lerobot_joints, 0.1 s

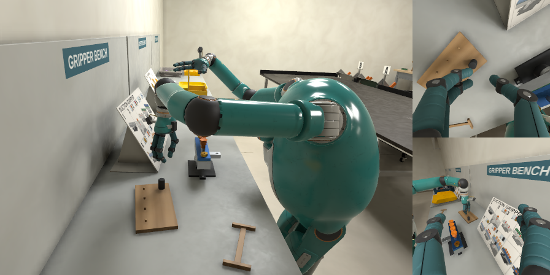R joints 53 59 10 79 -54 85 -140, 523 -285 378, 24 96 -13, 97 -24 3, 126, tips 0 -75 146, 12 74 147, -12 74 147. L joints 96 54 -71 94 -86 91 -51, 499 148 129, 0 1 -100, -37 -93 -1, 29, tips 0 24 145, 12 -23 147, -12 -22 147. Torso joints 469. Base. Camera 222 1000 536, 15 -93 -35, -98 -18 5
{"right_j1.pos": 53.5, "right_j2.pos": 58.8, "right_j3.pos": 9.5, "right_j4.pos": 78.9, "right_j5.pos": -53.7, "right_j6.pos": 85.1, "right_j7.pos": -139.7, "right_grip.pos": 100, "right_thumb_x.pos": 0.0, "right_thumb_y.pos": -74.9, "right_thumb_z.pos": 145.6, "right_index_x.pos": 11.5, "right_index_y.pos": 73.6, "right_index_z.pos": 146.7, "right_middle_x.pos": -11.5, "right_middle_y.pos": 73.6, "right_middle_z.pos": 146.7, "left_j1.pos": 95.5, "left_j2.pos": 54.0, "left_j3.pos": -71.5, "left_j4.pos": 93.8, "left_j5.pos": -85.5, "left_j6.pos": 91.3, "left_j7.pos": -51.4, "left_grip.pos": 23, "left_thumb_x.pos": 0.0, "left_thumb_y.pos": 23.5, "left_thumb_z.pos": 145.3, "left_index_x.pos": 11.5, "left_index_y.pos": -22.8, "left_index_z.pos": 146.7, "left_middle_x.pos": -11.5, "left_middle_y.pos": -22.5, "left_middle_z.pos": 146.8, "t1.pos": 468.5, "forward.pos": 0.0, "left.pos": 0.0, "turn_left.pos": 0.0}

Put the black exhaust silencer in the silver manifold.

{"right_j1.pos": 53.5, "right_j2.pos": 58.8, "right_j3.pos": 9.5, "right_j4.pos": 78.8, "right_j5.pos": -53.7, "right_j6.pos": 85.1, "right_j7.pos": -139.8, "right_grip.pos": 100, "right_thumb_x.pos": 0.0, "right_thumb_y.pos": -74.9, "right_thumb_z.pos": 145.6, "right_index_x.pos": 11.5, "right_index_y.pos": 73.6, "right_index_z.pos": 146.8, "right_middle_x.pos": -11.5, "right_middle_y.pos": 73.6, "right_middle_z.pos": 146.8, "left_j1.pos": 92.5, "left_j2.pos": 55.2, "left_j3.pos": -72.5, "left_j4.pos": 93.4, "left_j5.pos": -87.9, "left_j6.pos": 88.7, "left_j7.pos": -49.0, "left_grip.pos": 23, "left_thumb_x.pos": 0.0, "left_thumb_y.pos": 23.9, "left_thumb_z.pos": 145.4, "left_index_x.pos": 11.5, "left_index_y.pos": -22.6, "left_index_z.pos": 146.8, "left_middle_x.pos": -11.5, "left_middle_y.pos": -22.8, "left_middle_z.pos": 146.9, "t1.pos": 468.6, "forward.pos": -0.1, "left.pos": 0.0, "turn_left.pos": 0.0}
